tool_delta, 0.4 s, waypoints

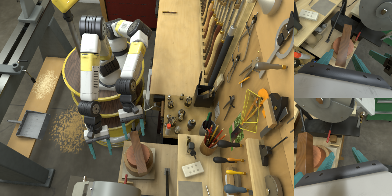R -215 1103 382, 14 86 -50, -96 0 -26, 69. L -60 1066 470, 13 84 -52, -97 0 -24, 74. Camera 1335, 0 84 54, 100 0 0

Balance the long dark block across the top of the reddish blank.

R500500500 L481500431500500500500
